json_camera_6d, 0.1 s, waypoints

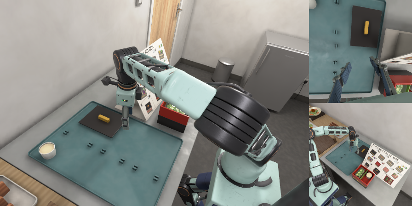R -109 61 746, -10 68 73, 7 -72 69, 70. Base. Camera 663, 12 -76 -64
{"arm": {"position": [-0.109, 0.061, 0.746], "rotation": [-0.992, -0.122, -0.022, 0.074, -0.723, 0.687], "gripper": 0.070}, "base": [0.000, 0.000, 0.000]}

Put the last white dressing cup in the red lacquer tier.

{"arm": {"position": [-0.215, 0.101, 0.701], "rotation": [-0.992, -0.078, -0.099, -0.012, -0.724, 0.690], "gripper": 0.070}, "base": [0.000, 0.000, 0.000]}
